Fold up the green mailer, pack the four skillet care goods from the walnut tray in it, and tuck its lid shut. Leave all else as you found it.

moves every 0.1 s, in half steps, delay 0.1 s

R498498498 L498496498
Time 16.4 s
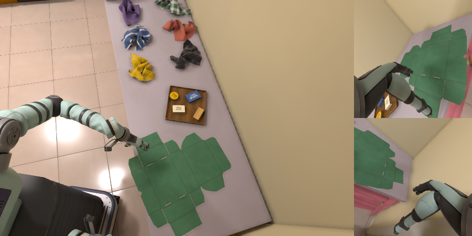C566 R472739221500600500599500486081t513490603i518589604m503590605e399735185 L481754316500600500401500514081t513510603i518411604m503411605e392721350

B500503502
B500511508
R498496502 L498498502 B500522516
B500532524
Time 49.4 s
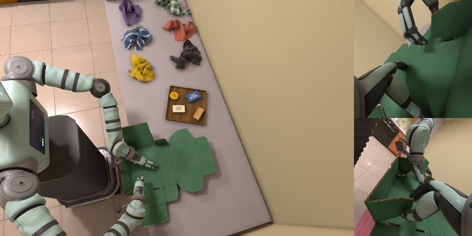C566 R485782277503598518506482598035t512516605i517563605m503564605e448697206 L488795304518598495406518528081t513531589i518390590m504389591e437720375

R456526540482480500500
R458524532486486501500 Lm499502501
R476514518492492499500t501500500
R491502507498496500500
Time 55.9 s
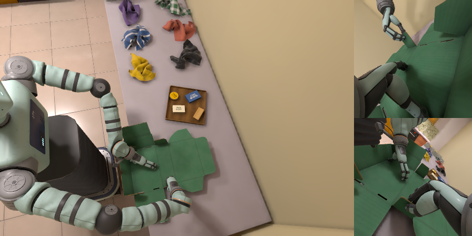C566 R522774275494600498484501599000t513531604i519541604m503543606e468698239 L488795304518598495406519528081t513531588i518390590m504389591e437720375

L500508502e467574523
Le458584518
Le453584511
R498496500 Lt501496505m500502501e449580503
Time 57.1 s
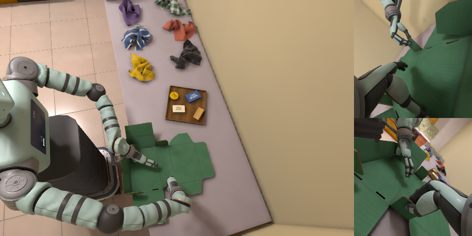C566 R522777275493600498484501599000t513531604i517542604m503542605e468699239 L489789304519598494407520531081t513528592i518390590m503390591e426740381

R496508502 L511506491509548511500t500503497
R498506502 L513510489509554513500
R498502504 L515508490508554515500
L515506492509552513500
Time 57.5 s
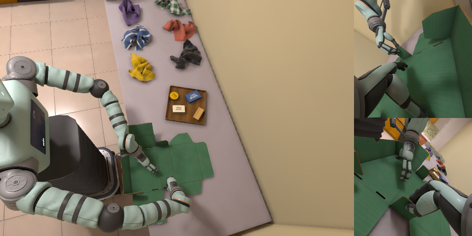C566 R522779275493600498484501599000t513531604i517542604m503542605e468701240 L492791302508600496423508563081t513531589i518390590m503390591e433730380

L513510493505540509500
L507518495501526506500
L498524498502514504500
L494526499
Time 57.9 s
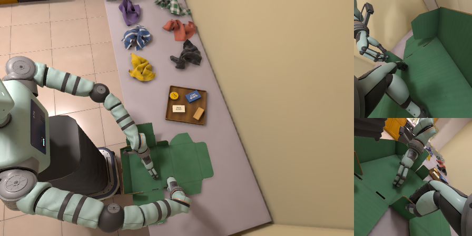C566 R522779275493600498484501599000t513531604i517542604m503542605e468701240 L495795300500600499442501581081t513531589i518390590m503389591e435725372

R488494499503500486500 L494520503m501501501
R476490496509500471500 L494514503m502502502
R471490493512500463500 Lm502503503
R469492493512500461500 Lt499500501
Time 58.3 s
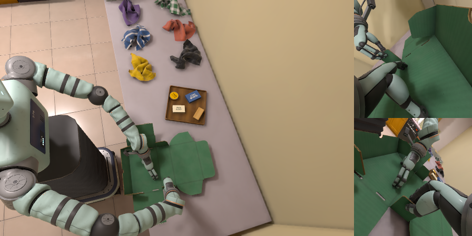C566 R519779275508600502484499599000t513531604i517542604m503542605e466697232 L495797300501600499443501582081t513532588i518389589m504387588e434727369

R471494493512500461500 Lm500504504
R470496495512500461500 Lt499499501m498505504
R468500495512500461500 Li499501501m497506505
R466504494510498461500 Li499502501
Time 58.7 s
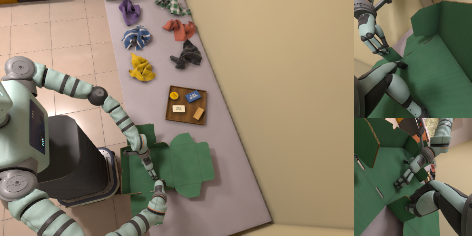C566 R514778274538592511483495598000t513531604i517542604m503542605e457695216 L494797300500600499443501582081t514532588i518389589m506386588e434727369

R463510492507498471500 Lm496507505
R463516490506498485500 Lm496508505
R465524490505498494500 Lt498499502m495509506
R467530490504498498500 Lm495510506
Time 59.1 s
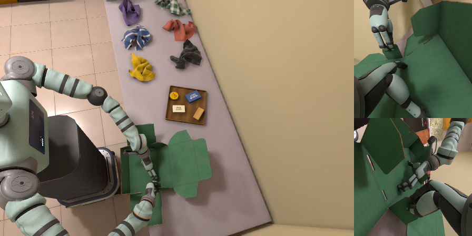C566 R508780272554583516481493598000t510532603i517542604m503542605e447700205 L494797300501600499443501582081t513532588i517390589m506386589e434727368

R473532493504498500500
R477532494502498502500 Li501501501m495511506
R484524496 Lt499498502
R494514499t506514495m501492496 L499514508500498500500t498498502m496512507
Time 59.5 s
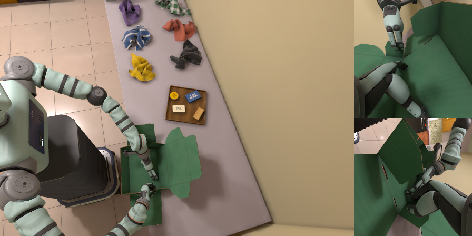C566 R502785270554582518480491598000t510532603i517542604m503542605e443705202 L494797300501600499443501582081t513532589i517390589m504386589e434727368

L499504508491498493500t499498502
L499490508479498486500i500501501m496513506e499504552
L497480506481500488500i500499500e501498546
L495470506m502495497e505490533
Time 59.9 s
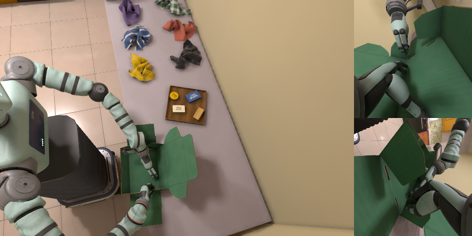C566 R502785270554582519480491598000t512532603i517542604m505542605e443705202 L494794300507599491443511581081t513531589i518391590m500398595e434727374

L483456504500500500500m503491496e509472531
L469442507506500505500t500501499m503492496
L461434508512502505500t501501499
L455432505514502505500t501501499m501498499
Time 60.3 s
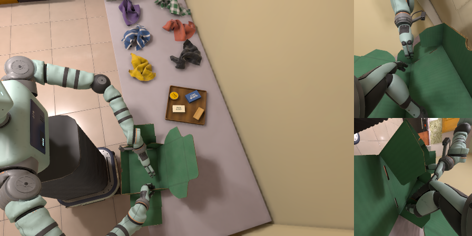C566 R502785270554582519480491598000t512532603i517542604m505542605e443705202 L490784301506600492443510582081t512530590i518390590m503391592e436721381

L448444493514506499500
Rt506515494i500492496 L444464480513512491500
L437484463514518483500
L427496448515524473500
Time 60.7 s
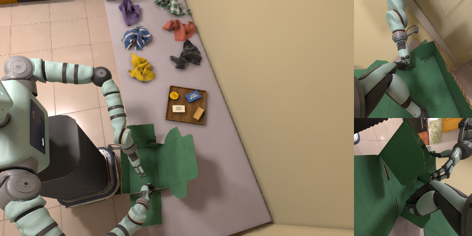C566 R502785270554582519480491598000t512532603i518542604m505542605e443705202 L479775299510599502449503586081t513531589i518390590m503389591e439712385

L420502439515528467500e498522460
L416504439517530468500e497526451
L427506446515526469500e495522449
L446510458511520475500e495516455
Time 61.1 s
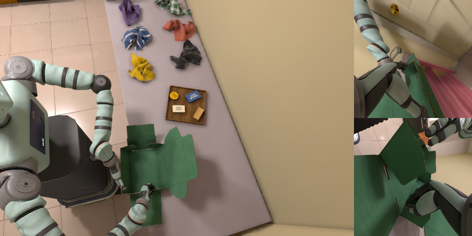C566 R502785270554582519480491598000t513532603i518542604m505542605e443705202 L463775286535593510469502595081t513531589i518390590m503389591e439715377

L472518475508514485500
L497528490505508492500
L516538500
L525542507
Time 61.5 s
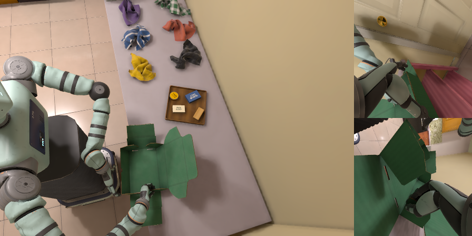C566 R502785270554582519480491598000t513532603i518542604m505542605e443705202 L459781281545588511477500597081t513531589i518390590m503389591e437719370

L519530506
L508510503
Lm500501500
L498496502500500498500
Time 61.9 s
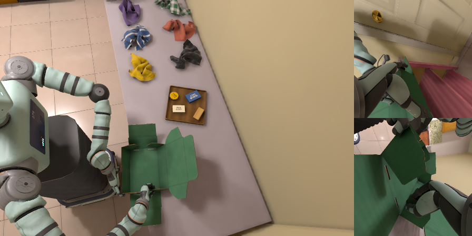C566 R502785270554582519480491598000t513532603i518542604m505542605e443705202 L463786282545589511477500597081t513531589i518390590m504389591e436722369

hold
L498496502
R502502500499500508500 L483482506498506500500
R506498501496500516500 L463462510498514500500
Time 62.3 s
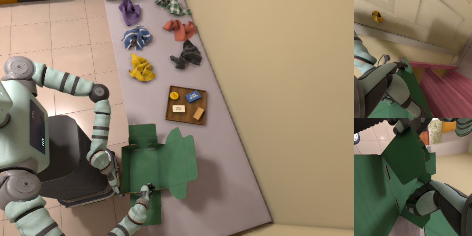C566 R502785270553582519480491598000t513532603i518542604m505542605e443705202 L462786282546588511478500598081t513531589i518390590m504389590e436722369

R508496501494500517500t506515494m499491495 L462454516500514502500
R510496501494500519500 L472458517499508506500
R512494499492500519500 L494470519497500510500
R514494499492500519500m502494497 L518480524495490514500
